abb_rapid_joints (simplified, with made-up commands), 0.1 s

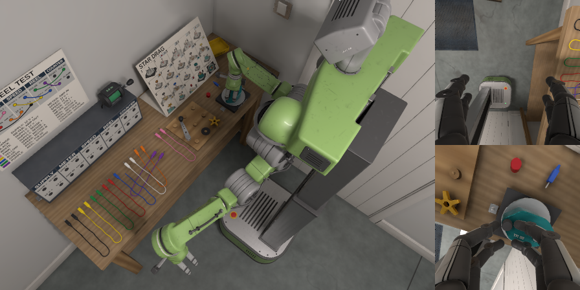R joints -5 -23 60 67 133 131 -156, 448 -167 83, 0 0 -100, 39 -92 0, 23, tips 19 -20 147, 18 19 146, -18 14 145, -18 -14 145. L joints 80 -25 79 62 113 156 -146, 151 567 190, 1 -1 -100, 100 0 1, 126, tips 18 74 147, 18 -74 147, -18 -74 147, -18 74 147. Torso joints 798. Base. Camera -26 639 1309, 26 -39 -88, -79 -62 4
T_ROB_R: MoveAbsJ [-4.6,-23.4,60.0,67.4,132.6,130.6,-155.9], v10, fine, tool0;
T_ROB_R: g_MoveTo 23.0;
T_ROB_R: Set_thumb [18.7,-20.0,147.0];
T_ROB_R: Set_index [18.4,19.0,146.5];
T_ROB_R: Set_middle [-18.4,13.8,144.8];
T_ROB_R: Set_ring [-18.4,-13.7,144.7];
T_ROB_L: MoveAbsJ [79.7,-25.4,79.4,61.6,113.5,156.2,-146.4], v10, fine, tool0;
T_ROB_L: g_MoveTo 126.1;
T_ROB_L: Set_thumb [18.4,74.0,146.6];
T_ROB_L: Set_index [18.4,-74.1,146.5];
T_ROB_L: Set_middle [-18.4,-74.1,146.5];
T_ROB_L: Set_ring [-18.4,74.1,146.5];
Set_torso [797.6];
Set_base [0.0,0.0,0.0];

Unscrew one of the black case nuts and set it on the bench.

T_ROB_R: MoveAbsJ [-4.6,-23.3,59.6,67.9,132.2,131.2,-152.7], v20, fine, tool0;
T_ROB_R: g_MoveTo 23.2;
T_ROB_R: Set_thumb [18.7,-20.3,147.0];
T_ROB_R: Set_index [18.4,20.0,146.5];
T_ROB_R: Set_middle [-18.4,18.8,146.8];
T_ROB_R: Set_ring [-18.4,-18.7,146.7];
